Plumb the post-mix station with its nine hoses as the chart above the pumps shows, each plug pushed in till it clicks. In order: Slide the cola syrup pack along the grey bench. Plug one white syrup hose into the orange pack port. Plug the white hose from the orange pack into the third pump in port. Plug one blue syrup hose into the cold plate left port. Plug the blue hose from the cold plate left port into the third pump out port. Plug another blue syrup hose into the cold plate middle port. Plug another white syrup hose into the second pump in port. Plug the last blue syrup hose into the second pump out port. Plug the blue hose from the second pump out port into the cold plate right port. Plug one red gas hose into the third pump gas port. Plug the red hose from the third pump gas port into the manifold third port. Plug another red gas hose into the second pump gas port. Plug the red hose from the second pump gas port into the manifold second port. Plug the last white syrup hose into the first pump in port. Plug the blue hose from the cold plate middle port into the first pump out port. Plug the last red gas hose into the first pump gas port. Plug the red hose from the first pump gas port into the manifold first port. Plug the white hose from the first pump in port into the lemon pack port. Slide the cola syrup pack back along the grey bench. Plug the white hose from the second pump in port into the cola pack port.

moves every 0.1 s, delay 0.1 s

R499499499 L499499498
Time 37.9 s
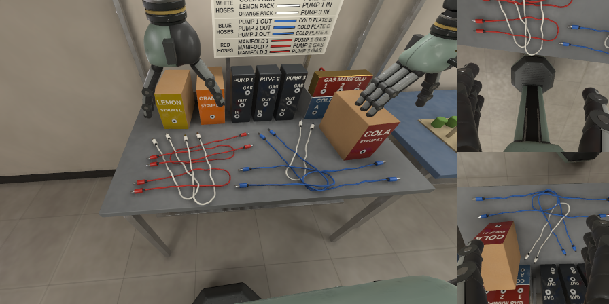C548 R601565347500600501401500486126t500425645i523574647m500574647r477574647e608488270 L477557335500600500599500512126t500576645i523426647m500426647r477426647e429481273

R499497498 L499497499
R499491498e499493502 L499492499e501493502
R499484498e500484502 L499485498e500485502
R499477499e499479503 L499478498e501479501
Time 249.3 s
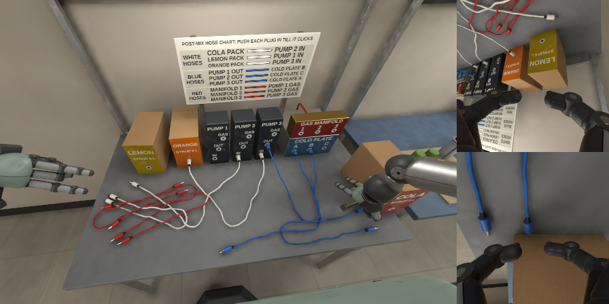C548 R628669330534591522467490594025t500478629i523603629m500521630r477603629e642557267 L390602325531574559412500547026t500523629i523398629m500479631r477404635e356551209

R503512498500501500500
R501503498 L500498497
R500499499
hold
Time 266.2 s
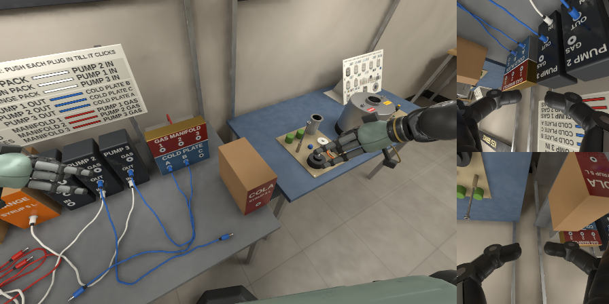C548 R582602350455574549426500433026t500477629i523601631m500520630r477598633e643556247 L389602325531575559411500547026t500523629i523398629m500479631r477404635e354551208

hold
hold
hold
hold
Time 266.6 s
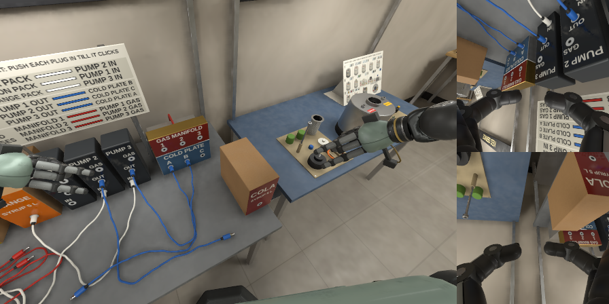C548 R583602350455574549426500433026t500477629i523601631m500520630r477598633e646556247 L390602325531574559412500547026t500523629i523398629m500479631r477404635e357551209

hold
hold
hold
L509509500498503500500
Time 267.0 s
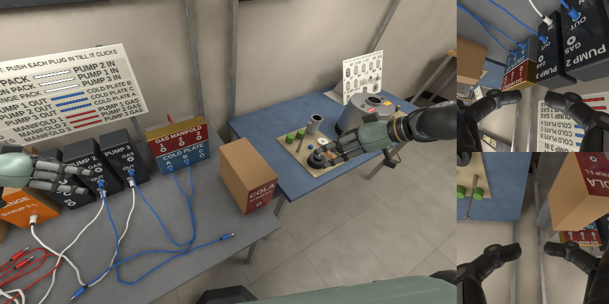C548 R583602350455574549426500433026t500477629i523601631m500520630r477598633e645556247 L390602325531574559412500547026t500523629i523398629m500479631r477404635e356551209

L520518502495507500500
L530526503493510500500
L537531502493511500500
L540533500493512501500
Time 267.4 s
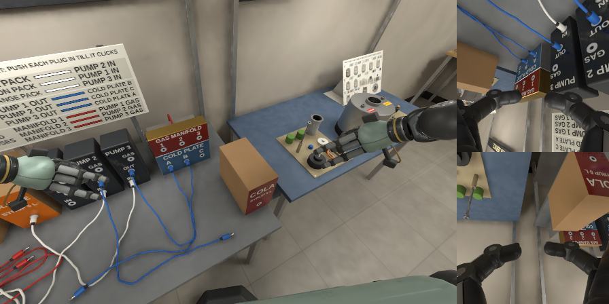C548 R583602350455574549426500433026t500477629i523601631m500520630r477598633e645556247 L400611326537579549417504556026t500523629i523398629m500479631r477404635e355552217

L542533497492512502500
L542532496493511502500
L543531496494511502500
L544531495494511503500
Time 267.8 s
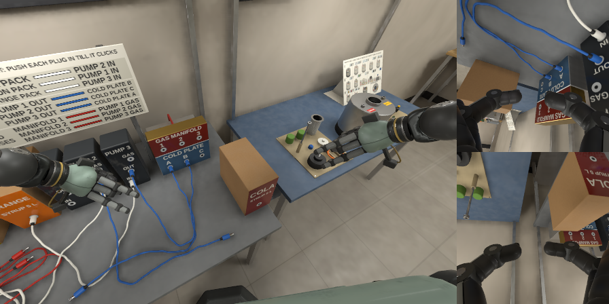C548 R583602350455574549426500433026t500477629i523601631m500520630r477598633e645556247 L418626325543584534428509569026t500523629i523398629m500479631r477404635e355555233

L544530494494510504500e510511546
L544528492495510504500e512509544
L546527491495510504500
L545526489496509504500
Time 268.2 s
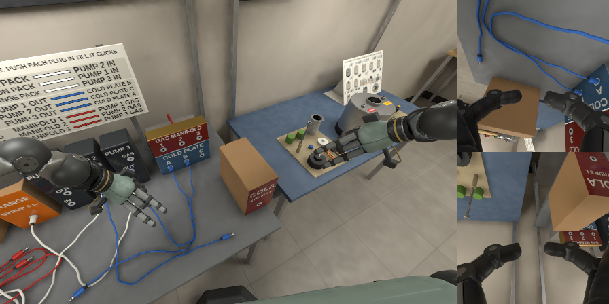C548 R583602350455574549426500433026t500477629i523601631m500520630r477598633e645556247 L437639322542589519439512578026t500523629i523398629m500479631r477404635e359560251

L545526486497509505500
L544525484498509505500
L545524483498508505500
L544524481498508505500
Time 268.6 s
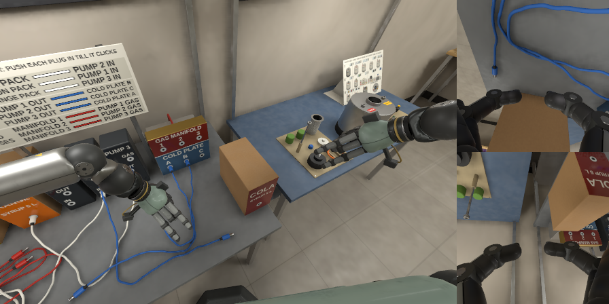C548 R583602350455574549426500433026t500477629i523601631m500520630r477598633e645556247 L457651317538592510449512586026t500523629i523398629m500479631r477404635e368567270

L545522480499508505500
L544519477500507505500
L543517475501507505500e542513534
L540521477501507505500e543515530
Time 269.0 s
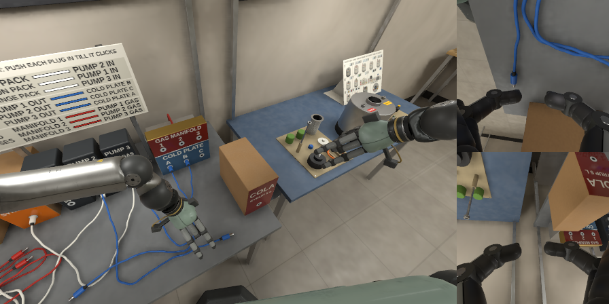C548 R583602350455574549426500433026t500477629i523601631m500520630r477598633e645556246 L477660307531595504459509591026t500523629i523398629m500479631r477404635e382575285

L534525482501505504500
L522525490500503502500
L511522496
L503513499
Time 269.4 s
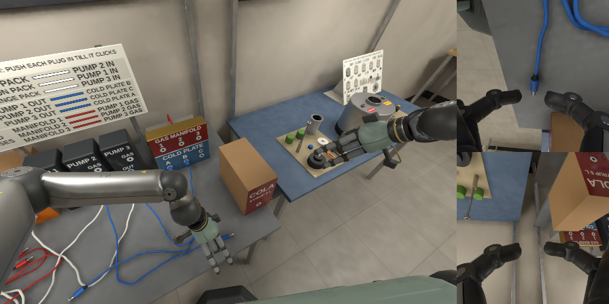C548 R583602350455574549426500433026t500477629i523601631m500520630r477598633e644556246 L489671302526596503464507593026t500523629i523398629m500479631r477404635e398583295

hold
hold
L500499499
L500501500t500498500m500502500r500493494
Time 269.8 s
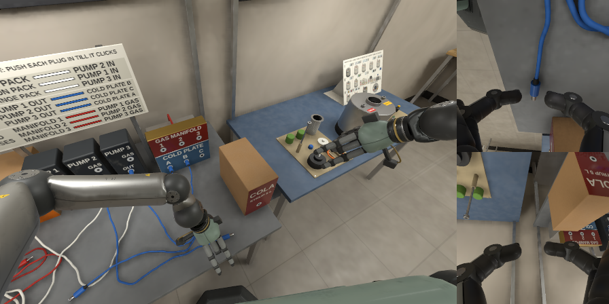C548 R583602350455574549426500433026t500477629i523601631m500520630r477598633e645556247 L490673301527596503465507593026t500523629i523398629m500479631r477404635e400585295

L502508500t500495500m500505500
L504516501
L504521501t500501500m500501500
L504522502t500496498i500502502m500508496r500499499
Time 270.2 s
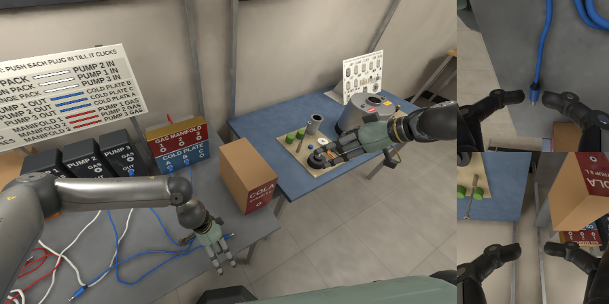C548 R583602350455574549426500433026t500477629i523601631m500520630r477598633e645556247 L491678302526596503465507593018t500519629i523398629m500483631r477399631e401587295

L503519501t500501500i500500499m500501500r500498498
L502514500m500501500
L501507499t500494497i500502502m500509496r500500499
L500502499t500498500i500496497m500498501r500497497
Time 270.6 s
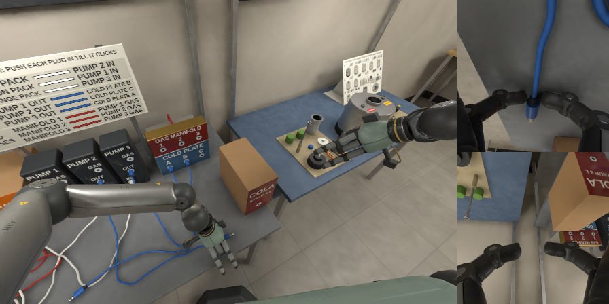C548 R583602350455574549426500433026t500477629i523601631m500520630r477598633e645556247 L493686303526596503464507593015t500519628i523400632m500486630r477400631e403592293

Li500496496
Lt500501503i500497497m500494503r500497498
Li500498498
Lt500500502m500501500r500497497
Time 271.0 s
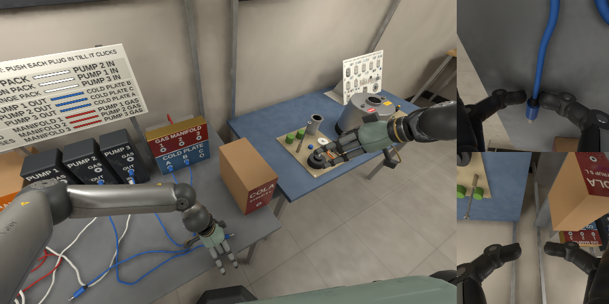C548 R583602350455574549426500433026t500477629i523601631m500520630r477598633e645556247 L493686303526596503464507593013t500516628i523400631m500485630r477400632e404592293

L500501500t500497501m500505500
L501501500t500496501
L502501500m500505500
L502501499t500497501m500505500
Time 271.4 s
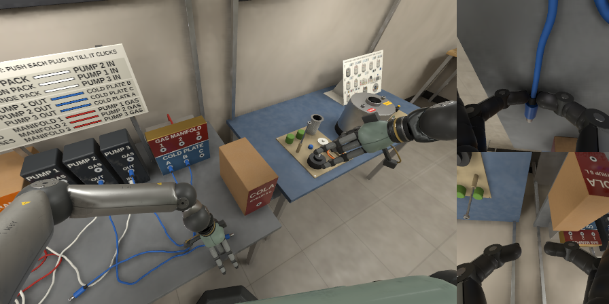C548 R583602350455574549426500433026t500477629i523601631m500520630r477598633e645556247 L493686303526596503464507593007t500513628i523400631m500488631r477398629e404592294

Lt500499499i500498498m500506496r500501501
L501502499t500490494i500501501m500519487r500505504
L501502499t500483488i500504503m500528476r500506505
Lt500482488i500506505m500530475r500506505
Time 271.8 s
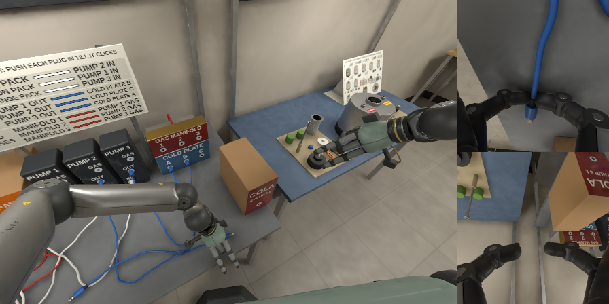C548 R583602350455574549426500433026t500477629i523601631m500520630r477598633e645556247 L494686304526596503464507593003t500511626i523401632m500491629r477400631e405592294

Li500507505m500529476r500506505
Li500506505r500506505
Li500506504r500507505
Li500506504r500507504
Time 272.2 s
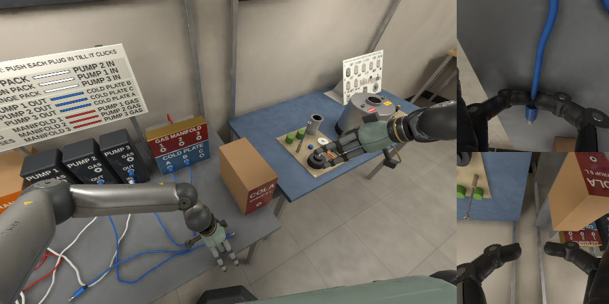C548 R583602350455574549426500433026t500477629i523601631m500520630r477598633e645556247 L494686304526596503464507593001t500510626i523408638m500491629r477407637e405593294

L500498498r500506504
L499489499i500504503r500506504
L499476500500499500500t500483490i500503502m500528478r500507504
L497462504500497500500t500486492i500503502m500524483r500505503
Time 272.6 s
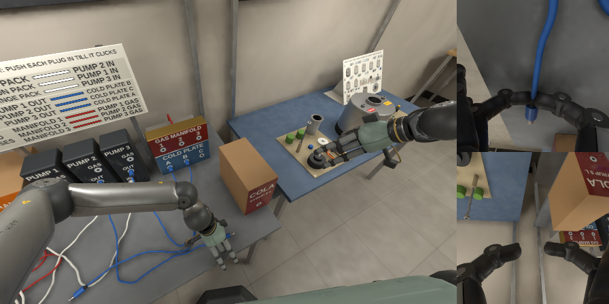C548 R583602350455574549426500433026t500477629i523601631m500520630r477598633e645556246 L494683303526596503464507593001t500510626i523413641m500491629r477414642e404592294

L494455508500494500500t500489494i500502501m500520487r500504502e494474509
L489463517499488500500t500490495i500501500m500519488r500503501e491476506
L485477524498483500500t500488493i500499499m500522485r500501500
L483489528498481500500i500501500r500501500
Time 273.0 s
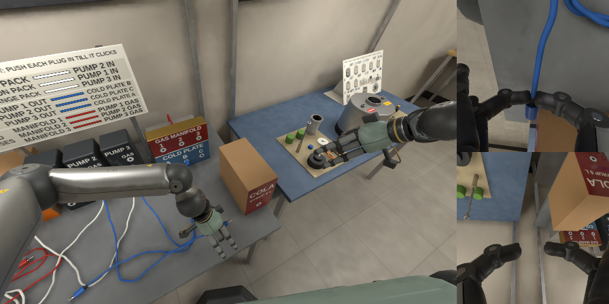C548 R583602350455574549426500433026t500477629i523601631m500520630r477598633e645556247 L491667309526596506452508587002t500511627i523416643m500491630r477420645e401583297

L482496529498481499500t500491495i500503501m500517489r500503501
L482497529498481499500
L482494528498481499500i500503502
L482490529499481499500i500504501
